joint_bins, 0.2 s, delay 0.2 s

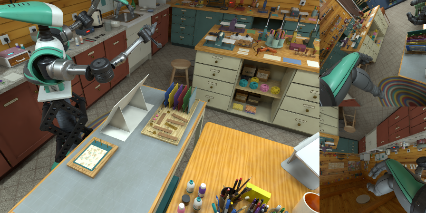R joints 96 39 -80 78 -36 32 -16, 652 -17 578, 68 61 40, -20 68 -71, 18, tips 15 30 124, 24 63 125, 6 64 125, -10 40 66, -22 39 60. L joints 102 42 -51 87 68 -109 35, 512 225 585, 0 0 -100, -100 0 0, 96, tips 15 12 123, 21 -106 124, 4 -106 125, -13 -107 122, -28 -104 102. Torso joints 351. Base. Camera 218 -1307 977, 27 74 -61, 94 -34 1

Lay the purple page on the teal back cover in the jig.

120 127 122 123 167 93 184 49 128 128 128 128 128 128 128 128 128 128 128 128 128 128 128 128 128 128 128 128 128 128 255 128 128 128 128 128 128 128 128 128 128 128 128 128 128 128 128 128 128 128
